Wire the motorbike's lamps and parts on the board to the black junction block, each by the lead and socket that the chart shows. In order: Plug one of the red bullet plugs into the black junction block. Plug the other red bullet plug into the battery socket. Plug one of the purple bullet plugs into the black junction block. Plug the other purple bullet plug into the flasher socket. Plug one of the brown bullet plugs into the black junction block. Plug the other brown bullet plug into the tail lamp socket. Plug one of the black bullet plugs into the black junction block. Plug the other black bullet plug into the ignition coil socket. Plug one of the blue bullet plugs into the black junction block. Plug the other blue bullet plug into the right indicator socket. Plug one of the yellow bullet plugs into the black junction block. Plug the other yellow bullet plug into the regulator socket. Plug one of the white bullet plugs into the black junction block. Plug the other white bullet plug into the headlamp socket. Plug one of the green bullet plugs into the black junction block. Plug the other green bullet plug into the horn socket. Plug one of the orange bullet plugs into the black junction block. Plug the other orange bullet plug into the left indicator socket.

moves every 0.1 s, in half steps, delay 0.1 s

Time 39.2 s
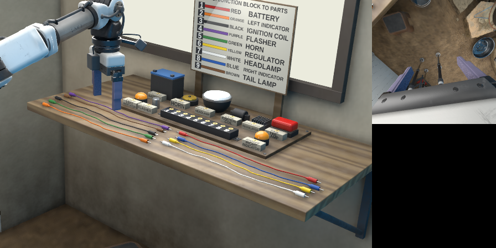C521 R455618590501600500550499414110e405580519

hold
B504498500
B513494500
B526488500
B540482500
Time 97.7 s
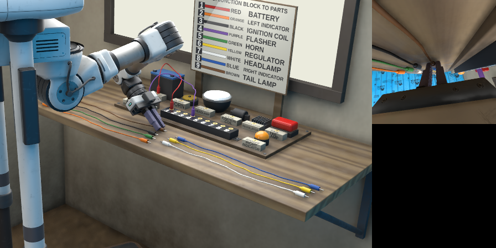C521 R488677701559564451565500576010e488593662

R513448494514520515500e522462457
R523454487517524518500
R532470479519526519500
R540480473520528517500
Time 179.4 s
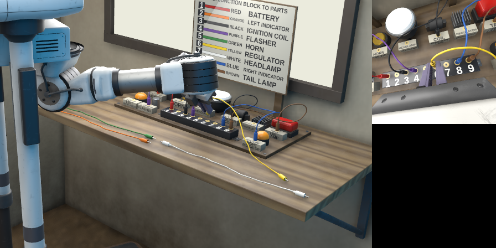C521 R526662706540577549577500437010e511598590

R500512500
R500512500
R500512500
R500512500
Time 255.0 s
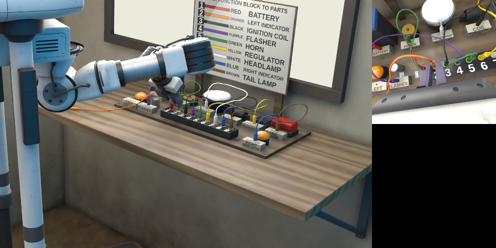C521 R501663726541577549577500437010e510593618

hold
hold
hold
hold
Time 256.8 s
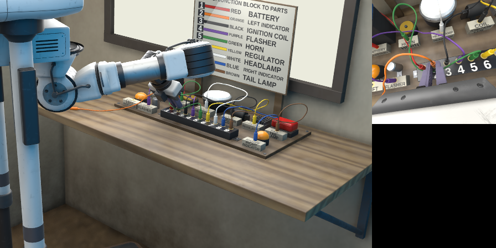C521 R501666726541576550577499437010e510596618

R502522501
R502526501
hold
hold
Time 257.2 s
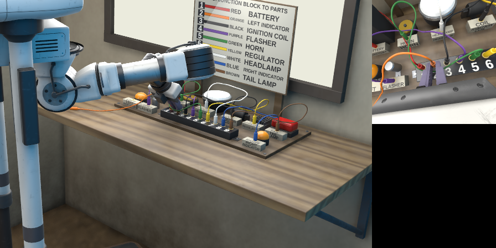C521 R501668726541576550578500437010e510597618

R500512500
R500508500
R500502500e496488505
R500498500e497486503
R500496500e500496500
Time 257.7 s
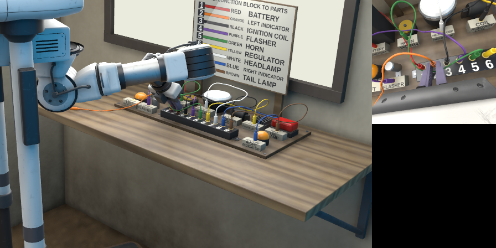C521 R501668726541576550577500437010e510597618

hold
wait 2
R500500500
hold
hold
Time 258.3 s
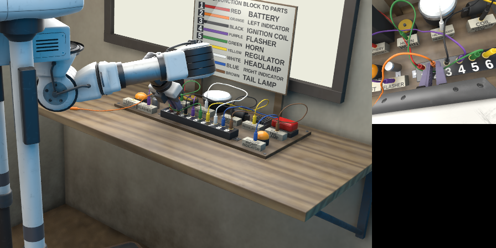C521 R501668726541577549577500437010e510596618

hold
R500500500500500500513
hold
hold
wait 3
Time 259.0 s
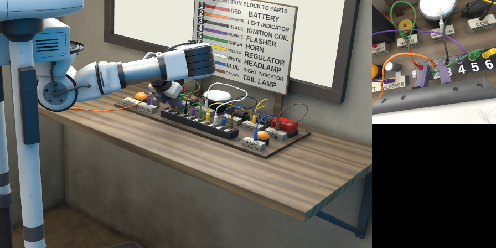C521 R501668726541577549577500437023e510596618

R499496497
R493484489
R483470482497502501500
R464458474494506506500
R449452471488510511500e487456506
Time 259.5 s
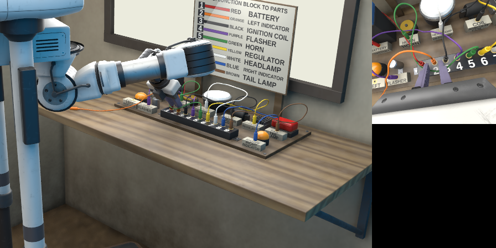C521 R499664724541578548577500436023e510595617

R435458475482514517500e483456526
R426468482476518522500e481468544
R420474489475520525500e480480555
R421474489474522527500e481486553
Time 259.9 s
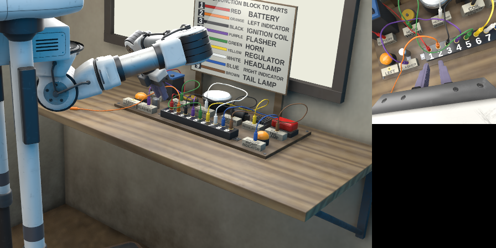C521 R485656719535588534570500428023e507587621

R421474489476522528500e482492549
R423476490476520528500e485500546
R424480494478520529500e485504548
R424484501480520529506e485510548
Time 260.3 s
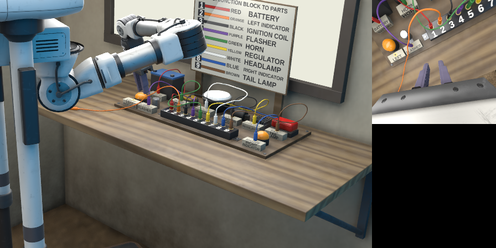C521 R470651717520597514558500419023e504585631

R424492507482520530500e484516549
R426496514482520530500
R430502521483522532500
R430508528485522533500
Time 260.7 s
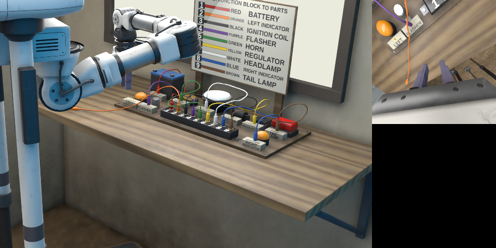C521 R454649719500600500546500411029e500588641

R431514532485520533500
R431516537488520532500e480542548
R431516538490520532500e483542539
R433516537491522533500e484546535
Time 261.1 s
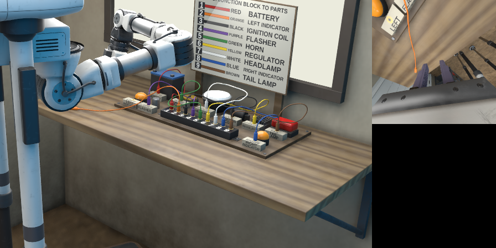C521 R440651726477597492532500405029e497596651

R433516537491522535500e486552531
R433518539493520535500e488556525
R433518539495520534500e486552525
R433518537495520534500
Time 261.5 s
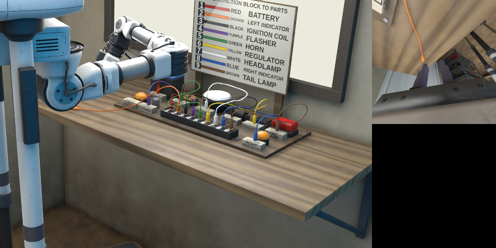C521 R426655734453588492518500402029e494606658

R434522535497522535500
R436530534499522535500
R443550526500520532500
R454560519500518527500
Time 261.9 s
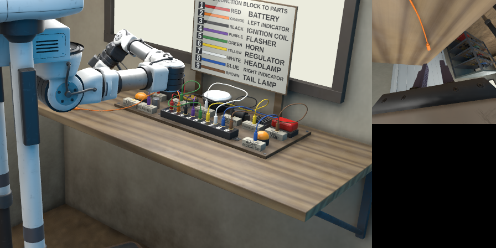C521 R413660741432574498503501400029e491619661

R467556512500514521500
R481542506501508515500e497542491
R491522501
R498508499501502503500
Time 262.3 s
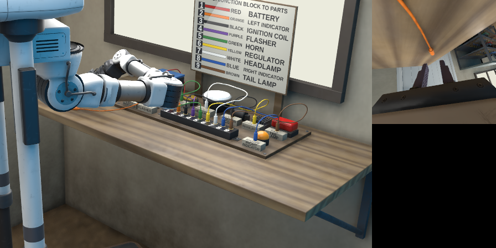C521 R407670743423564504495501400029e490632660

R500502500
hold
R500502500500500500491
R500510500
R500522500
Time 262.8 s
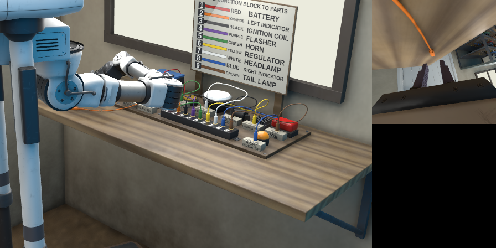C521 R407671743423563505494501400029e490633659

R500528500
R500528500
R502522501
R500516500
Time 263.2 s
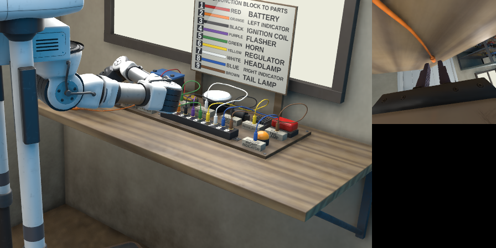C521 R407676743423563505494501400020e489636659

R500510500
R500506500
hold
hold
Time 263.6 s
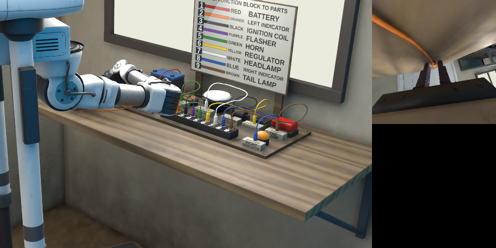C521 R407678743423563505494501400020e489637659

R500500500500500500480
hold
hold
hold
hold
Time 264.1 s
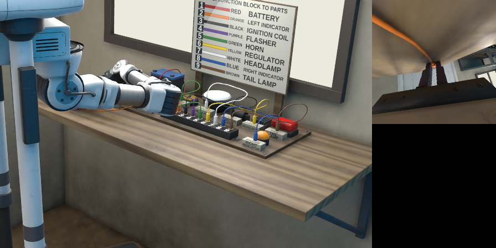C521 R407678743423563505494501400011e489637659

hold
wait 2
R502484501499496496500
R506466502499494489500
R513440506500490481500e499430523
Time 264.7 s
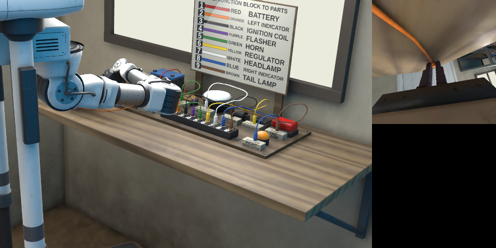C521 R408676743424565504496501400010e489636659

R519426506500486475500
R527422509501482471500
R532432510502480467500
R536444514503478465500
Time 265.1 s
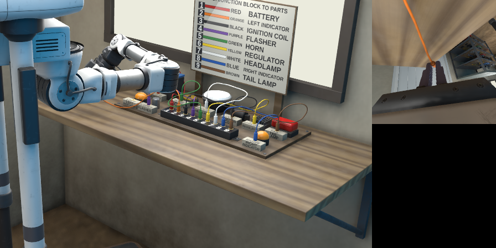C521 R412662745437577497506501400010e487621665

R538450512505478466500
R538452512505478466500e470428520
R540454513507478465500e469428517
R538454512509478465500
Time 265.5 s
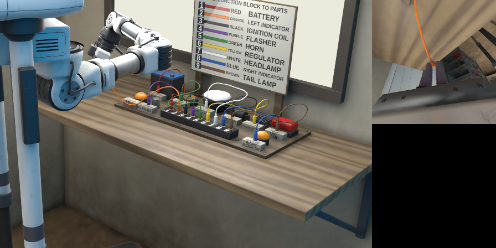C521 R420652747458590491522501402010e482607670

R539458510509480465500
R539462509511480466500
R537468508513478466500
R539474509515478467500
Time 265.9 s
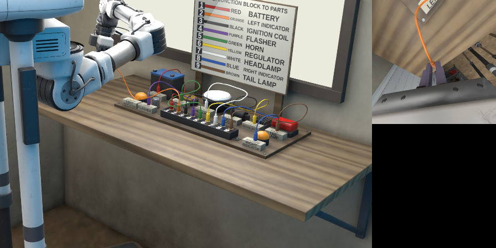C521 R428644749482598494536501407010e476595672

R541480509515480467500e492456491
R542488507515480467500
R540492507517480468500
R542502505519478468500
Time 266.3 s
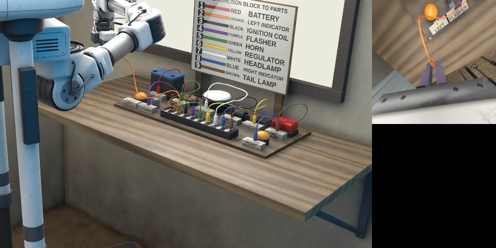C521 R436640751506600503550500413010e475586671

R543508503520478471500e525500481
R543516503522480471500e530508478
R543520503521480473500
R545524504522480471500
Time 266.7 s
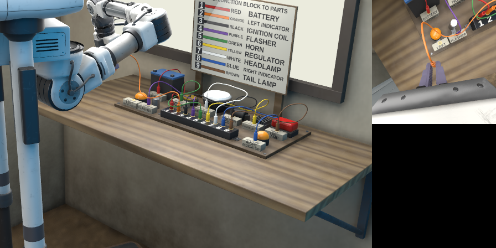C521 R444642752525595520562500421010e479585667

R546526500523478474500e538510468
R546530500525478475500e545526466
R546536502524480476500
R540554507521484481500
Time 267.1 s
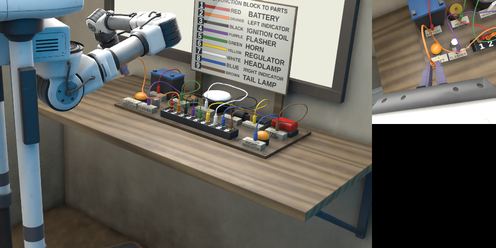C521 R454647752537584539573500432010e487587660

R532570510514490488500
R522568511508496494500
R511550510e502526507
R503526505e499508504
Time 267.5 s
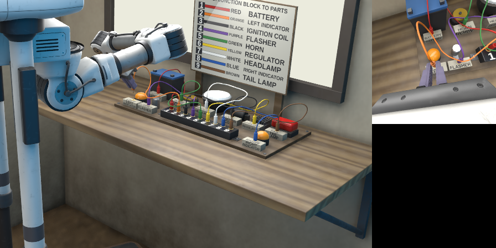C521 R460660754541577549577500436010e491594658

hold
hold
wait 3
R500504500
R500510500
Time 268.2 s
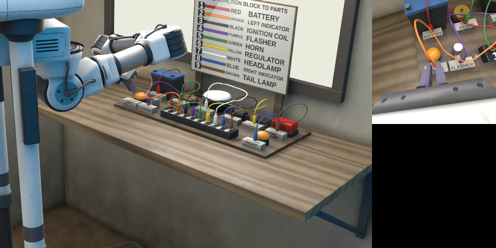C521 R460662754541577549577500436010e491595658

R500512500
R500512500
R500512500501498498500
R500512500
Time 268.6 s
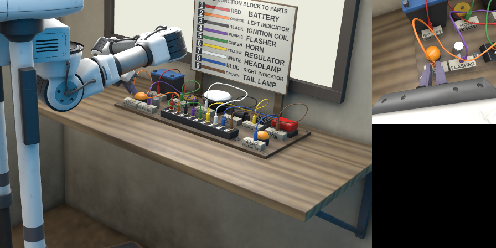C521 R460664754541577549577500436010e491596659

R500512500500500500500
R500512500
R502514501
R502516501
